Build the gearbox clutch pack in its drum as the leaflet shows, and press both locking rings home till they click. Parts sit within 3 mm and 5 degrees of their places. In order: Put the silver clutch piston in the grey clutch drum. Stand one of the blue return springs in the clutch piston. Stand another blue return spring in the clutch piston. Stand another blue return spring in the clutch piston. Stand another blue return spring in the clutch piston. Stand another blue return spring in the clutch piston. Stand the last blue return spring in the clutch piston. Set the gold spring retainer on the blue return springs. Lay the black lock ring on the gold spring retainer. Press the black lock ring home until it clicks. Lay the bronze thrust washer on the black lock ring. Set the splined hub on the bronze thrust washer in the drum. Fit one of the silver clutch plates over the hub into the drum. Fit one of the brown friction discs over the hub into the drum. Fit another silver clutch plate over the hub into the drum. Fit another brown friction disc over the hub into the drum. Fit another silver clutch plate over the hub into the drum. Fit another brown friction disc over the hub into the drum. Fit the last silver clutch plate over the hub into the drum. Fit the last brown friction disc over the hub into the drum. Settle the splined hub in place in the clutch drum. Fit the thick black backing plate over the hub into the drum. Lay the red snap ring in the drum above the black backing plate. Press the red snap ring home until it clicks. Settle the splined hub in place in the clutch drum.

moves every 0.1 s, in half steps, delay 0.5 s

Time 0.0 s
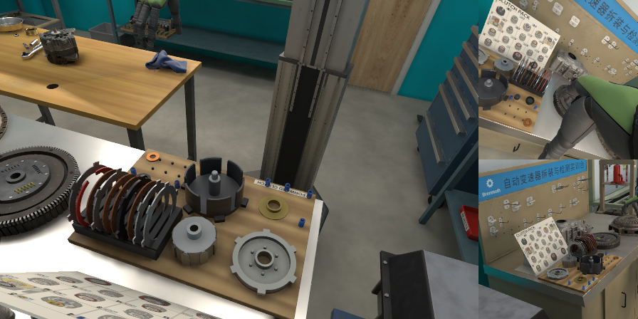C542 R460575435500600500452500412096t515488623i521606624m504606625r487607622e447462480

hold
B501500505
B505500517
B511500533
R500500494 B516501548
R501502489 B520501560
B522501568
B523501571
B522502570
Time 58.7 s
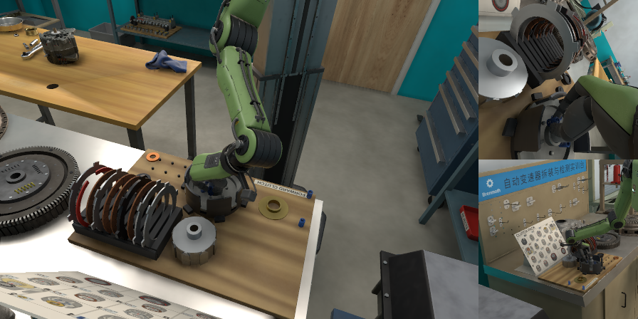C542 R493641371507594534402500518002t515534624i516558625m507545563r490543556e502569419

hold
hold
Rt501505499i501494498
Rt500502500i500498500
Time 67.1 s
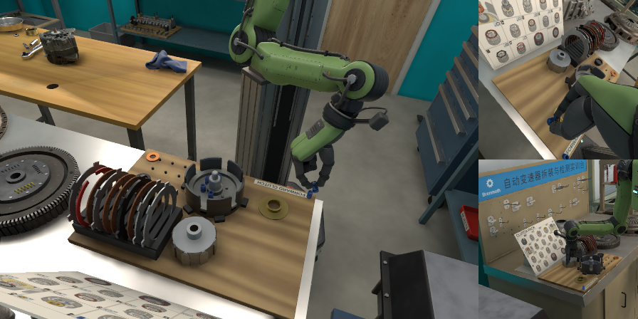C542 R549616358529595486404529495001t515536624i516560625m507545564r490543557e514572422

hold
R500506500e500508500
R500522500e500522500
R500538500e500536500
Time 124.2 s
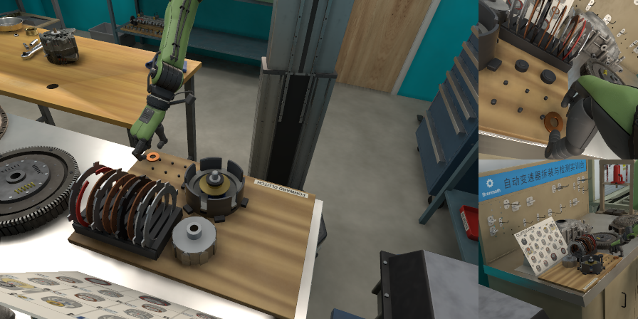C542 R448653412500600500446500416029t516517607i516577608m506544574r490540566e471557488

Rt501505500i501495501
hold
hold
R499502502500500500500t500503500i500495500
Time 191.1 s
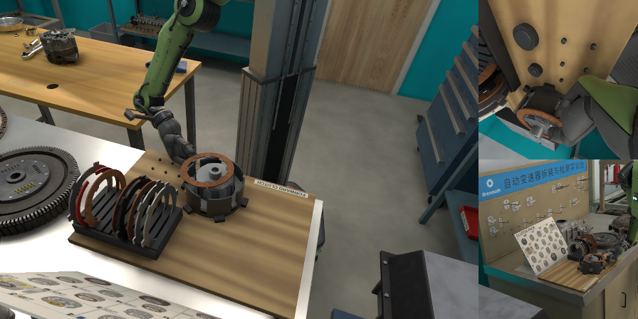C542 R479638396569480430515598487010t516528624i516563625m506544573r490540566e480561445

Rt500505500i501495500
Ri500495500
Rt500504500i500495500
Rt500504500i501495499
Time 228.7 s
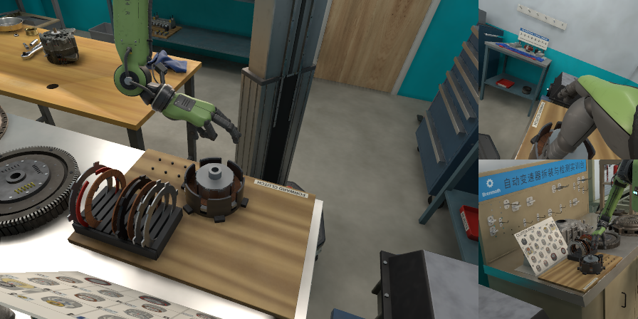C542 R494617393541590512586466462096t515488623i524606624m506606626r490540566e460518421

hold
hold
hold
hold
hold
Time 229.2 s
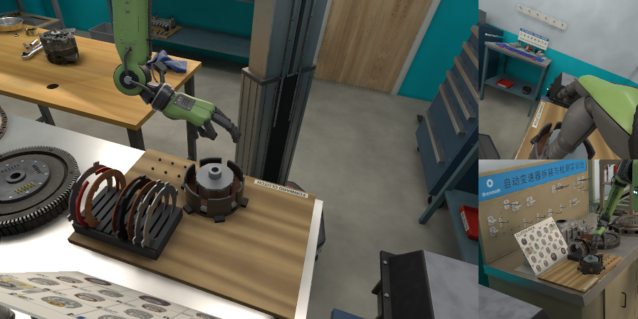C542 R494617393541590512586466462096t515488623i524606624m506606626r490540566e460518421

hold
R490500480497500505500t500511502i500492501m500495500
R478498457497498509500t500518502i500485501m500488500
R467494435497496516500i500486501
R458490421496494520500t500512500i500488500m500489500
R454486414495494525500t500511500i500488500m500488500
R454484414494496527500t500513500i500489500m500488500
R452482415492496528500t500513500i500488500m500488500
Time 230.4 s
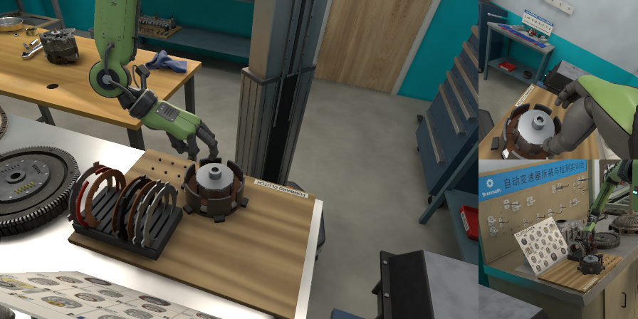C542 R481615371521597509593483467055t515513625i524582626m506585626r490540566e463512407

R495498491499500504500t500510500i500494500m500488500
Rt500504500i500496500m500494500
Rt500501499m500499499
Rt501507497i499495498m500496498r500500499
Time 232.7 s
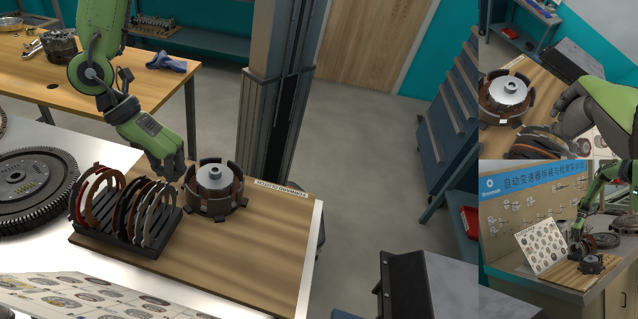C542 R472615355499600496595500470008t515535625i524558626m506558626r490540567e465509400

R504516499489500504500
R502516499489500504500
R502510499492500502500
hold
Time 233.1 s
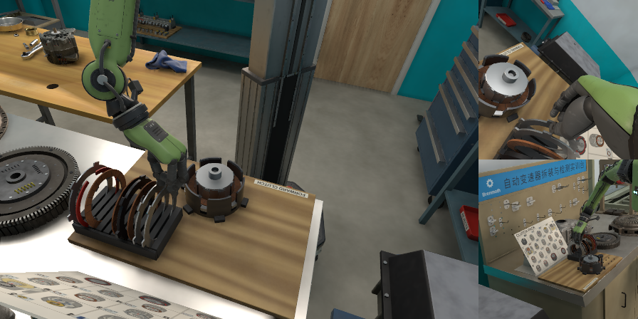C542 R473619354495599485595500470008t515535625i524558626m506558626r490540567e464512404

hold
R500500500
Rt500505500i500494500m500495500
Rt500506500
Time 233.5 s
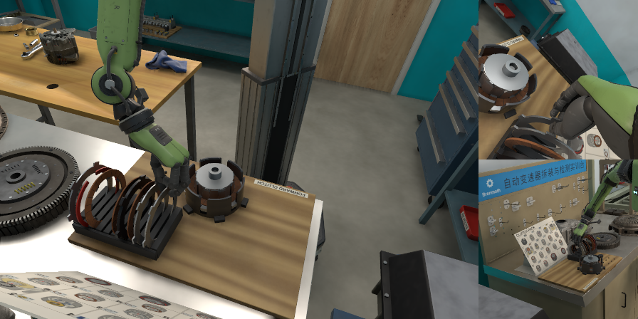C542 R473623354493597477595500470008t515535625i524558626m506558626r490540567e463516407

Rt500502500i500493500m500494500
Rt500504499i499497499m500499499r500500499
Rt501508497i499497498m500498498r500500498
Rt501513495i498496497m499497497r500500497
Ri499496498r500500497
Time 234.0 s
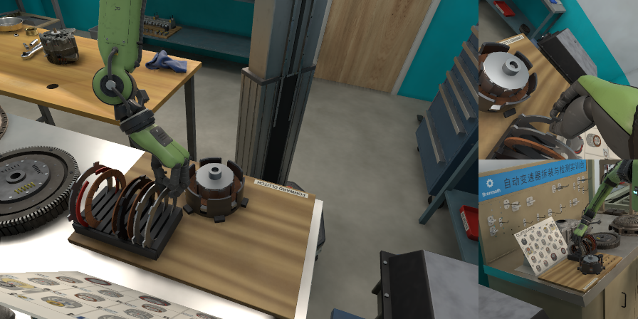C542 R473623353493597477595500470005t515536625i524556626m506556626r490540567e463516408

Rt501512496i499495498r500500497
Rm500497499r500500497
R504496499t502515495i498493498m500495498r500500497
R499484496508500498500t503527488i497488495m500489494r500500497
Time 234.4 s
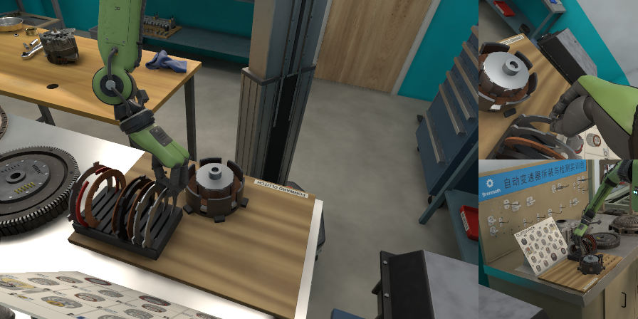C542 R473623354493597477595500470000t515537625i524552625m506553624r490540565e463516408

R496472493515500493500t505538479i495482491m499484490r500501497
R493462490519500494500t505538479i495481490
R491460492521500493500m497483490r500501498
R491454492523498493500r500501498
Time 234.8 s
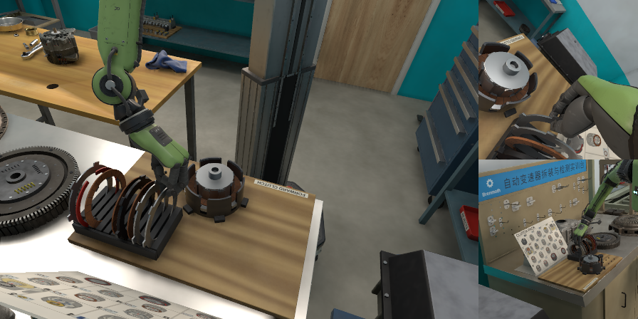C542 R473623354493597477595500470000t515538624i524552625m506552624r490540561e463516408

R493450490521496493500
R498456486509488495500
R504470486495476497500
R511484488481464500500
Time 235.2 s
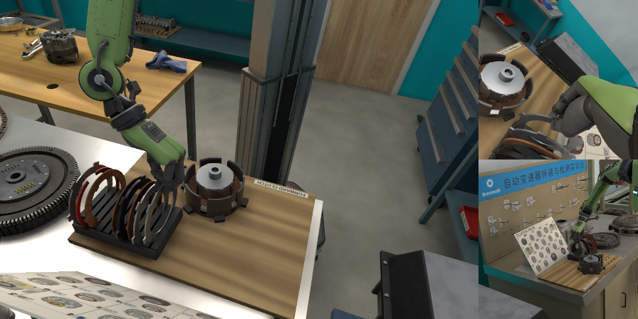C542 R472617352497599487595499470000t515540624i524551625m506552624r490541558e464512403

R515494489471458501500
R520504491465456503500
R523512495463454503500
R525516498462456506500
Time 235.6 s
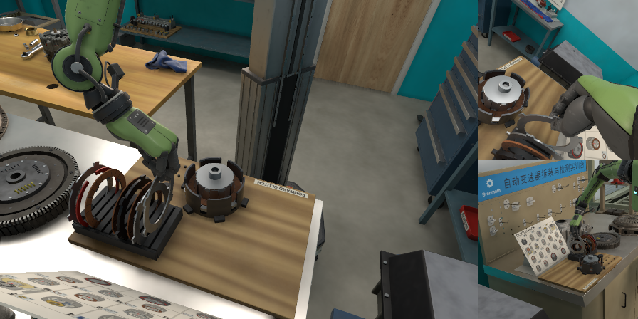C542 R471607350502600497598497479000t514540624i524551625m506552624r490542556e467506395

R525518500463456508500
R522520503463458510500
R519520507464458511500
R516520510464458513500
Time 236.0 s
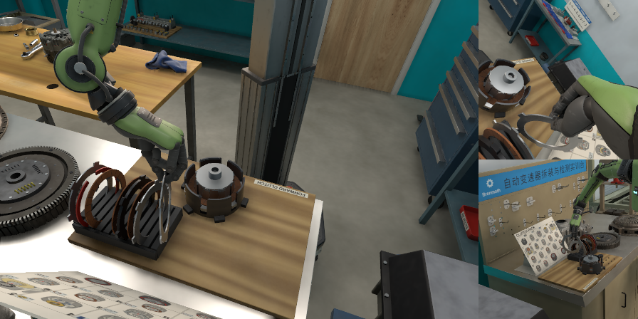C542 R475608347505597474599498512000t514540624i524551625m506552624r490542556e467506395

R514522512462458514500
R513524515463458516500
R514524519461460517500
R514524519462462518500i495482491m498482488r500501499
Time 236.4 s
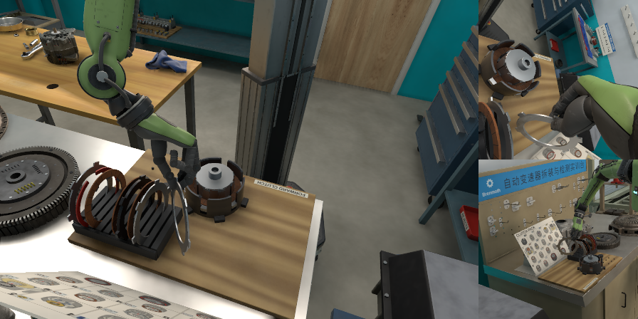C542 R480612347511587452591512541000t514540624i524551625m506552624r490542556e467507396

R515524520462462520500
R513522521463462522500
R513520521463462522500
R513516521465460522500
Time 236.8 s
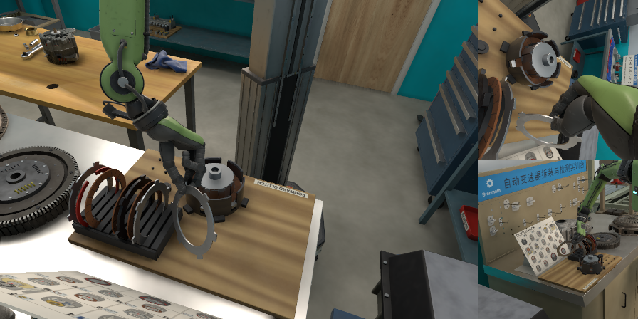C542 R483616349518575436575532558000t514540624i523551625m506552624r490542556e466508398

R511512522467458521500
R509510522467456523500
R509508520469456522500i495484492
R509508520471456522500
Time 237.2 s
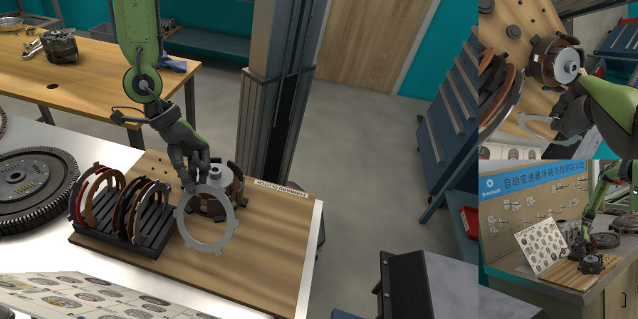C542 R486620352527559424551559563000t514539624i524550625m507552624r490543555e464510403

R507508521471456522500
R502508527473454519500
R496504533475454512500
R483500545476456497500
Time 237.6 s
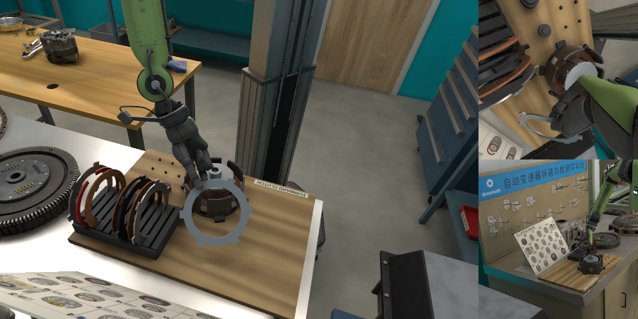C542 R489623357545544423516581556000t514539624i524550625m507552624r490543555e462513410

R471494560478460484500
R463492575478472478500
R463494587476482476500
R466506592470492478500t507538478
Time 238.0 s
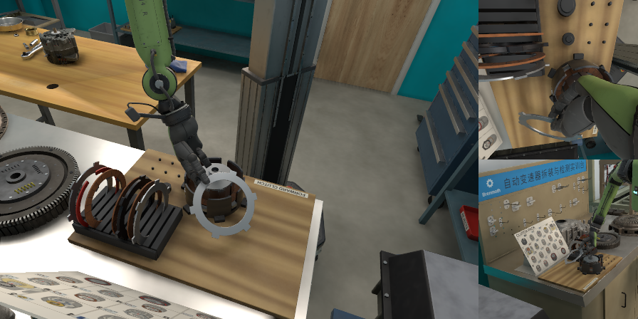C542 R491624362562538431491590542000t514539624i525550625m507552624r490543555e461515414

R472518591465502482500
R483526572467508487500
R493528550474508491500
R500518525486506496500
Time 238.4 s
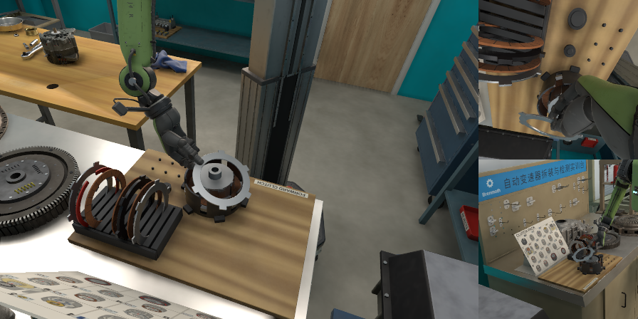C542 R485622376580520444493597524000t514539624i525550625m507552624r490543555e460520425

R501506508496502499500
hold
hold
R496500495500506494500
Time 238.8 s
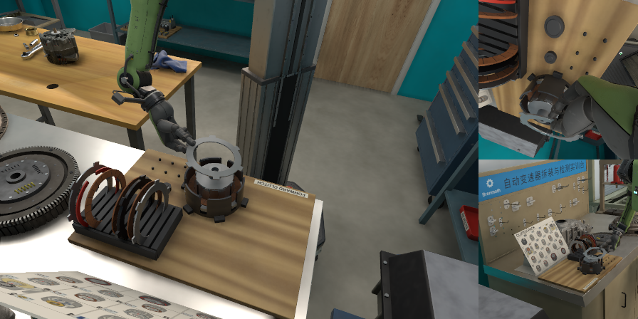C542 R479626394580496440504600499000t515539624i525550625m507552624r490543555e467538445

R493504492502512487500
R493510490503518482500
R493514492505520482500
R499524498503522484500
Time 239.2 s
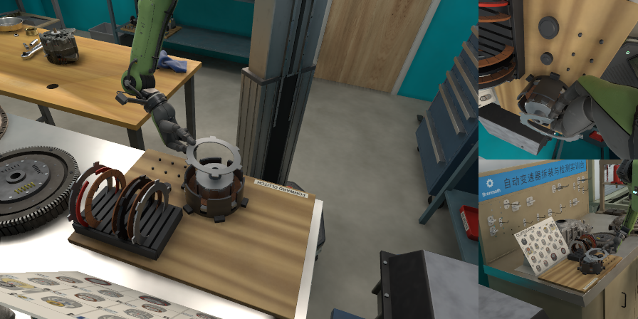C542 R479627395580494440504600497000t515539624i525550625m507552624r490543555e469540446

R504534507504522486500
R507534510506522486500
R509528510508520485500
R511522509508518485500
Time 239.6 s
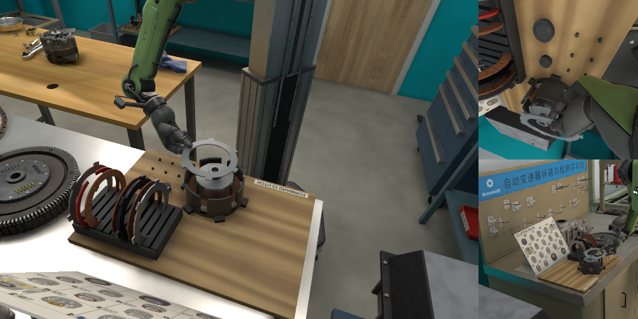C542 R478629393573488432513599498000t515539624i525550625m507552624r490543555e472545445

R511518509508514485500
R508510504503508491500
hold
hold
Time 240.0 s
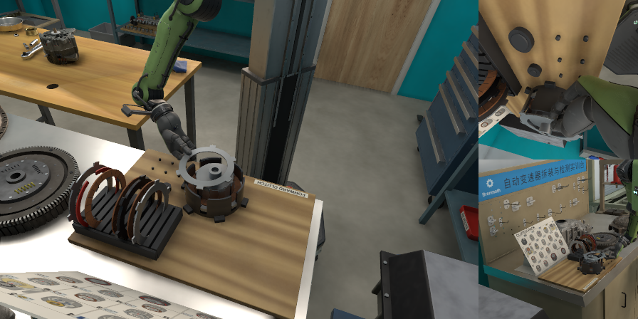C542 R478635394559484421524597499000t515539624i525550625m507552624r490543555e480554444

hold
R500500500t504521492i497493497m498490495
Rt501500500i500499500m500499500
R501500502502500499500t500499500i500502500m501501500
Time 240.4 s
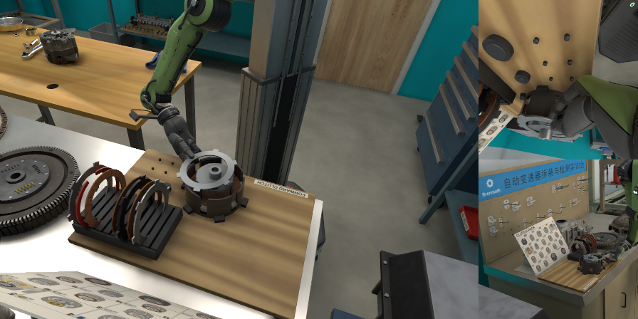C542 R479638395551483416532595500000t515539624i525549625m507552624r490543555e487560443

Rt500498500i500503500m501503500
R500500500500500500500t501498499i500505499m500503499
Rt501495499i501509500m500506499r500499503
Rt501496500i500508501m500507500r500499505
Ri499506501m499506501r500499506
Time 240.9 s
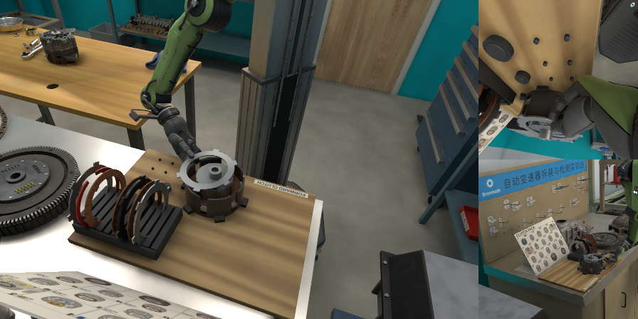C542 R479638395551483416532595500000t514537625i525550625m506553625r490543555e486560443

Rm499502501r500499505
Rr500499505
R495500506502500499500m500499500r500499504
R488502514505502503500i500501500r500499503
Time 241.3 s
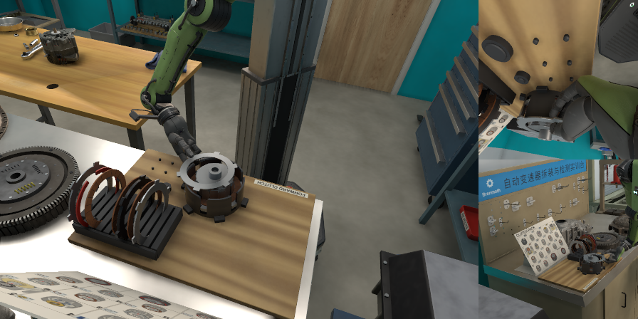C542 R479638395551483416532595500009t515533624i525557624m507559624r490542557e486560443

R480498523505500503500
R475486527503498503500
R478474522498494501500
R485464513493490498500
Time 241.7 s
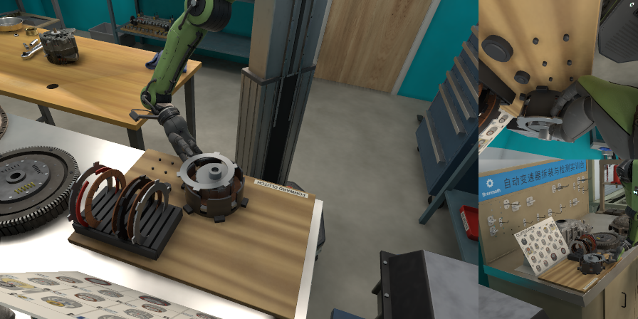C542 R479638395551483416532595500015t515532625i524561625m506562625r490541564e486560443

R494468506492490496500
R499482503
hold
hold
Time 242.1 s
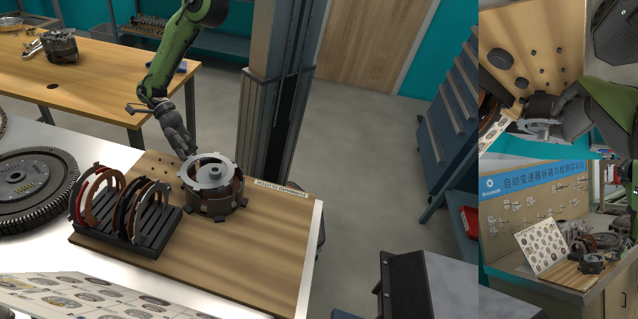C542 R475637400552487416530595503015t515532625i524561625m506562625r490540566e485558445

hold
Rt500499500i500502501m500499500
Rt500490502i499513503m499493496
Rt499474502i498529503m499482477
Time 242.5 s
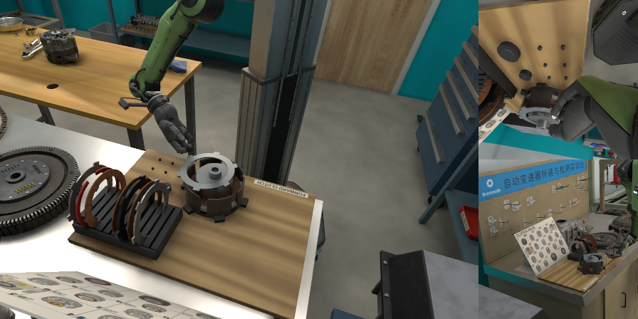C542 R474631402556483419532595501015t515532625i524561625m506562625r490540566e482556445

Rt500463499i496536499m500482460
Rt501466496i493530495m501490461
Rt501479496i494517495m501500474
Ri495507498m500501488
hold
Rm500500498
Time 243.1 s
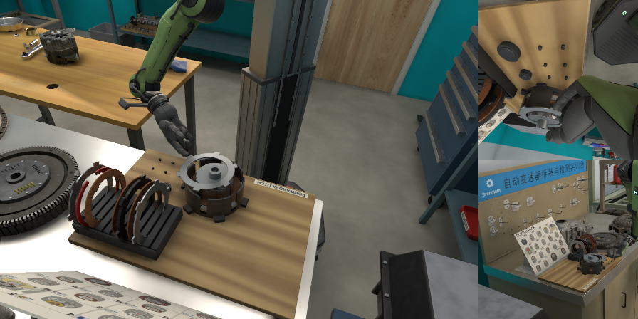C542 R474631402556482419532595501035t514515627i523583629m505548610r490540566e482556445

hold
hold
hold
hold
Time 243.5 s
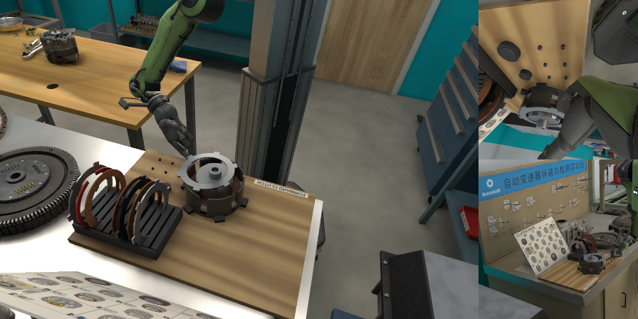C542 R474631402556482419532595501071t515488623i515606624m506543575r490540566e482556445

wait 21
R499506498495498510500t500514502i500492501
R501514496490494520500t500518502i500488501
R501520496488492527500i500489500
R501520496488492527500t500511500
R504520492490494522500t500511500i500492499
R509520489494496514500t500513500i500488500
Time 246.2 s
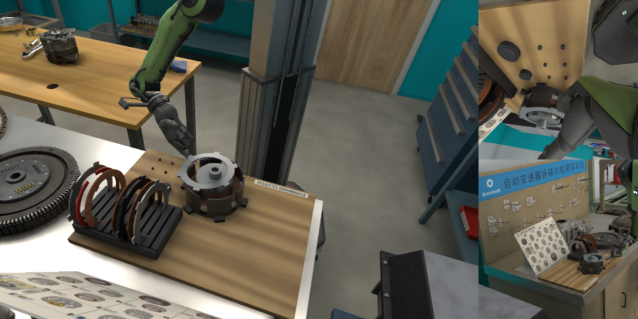C542 R474632401557483419529596500067t515490623i515601625m506543574r490540566e482556445

R514516485496498508500t500511500i500487500
R517508482t500509500i500488500
R519502479497500499500t500508500i500488500
R519500481497498499500t500509500i500489500
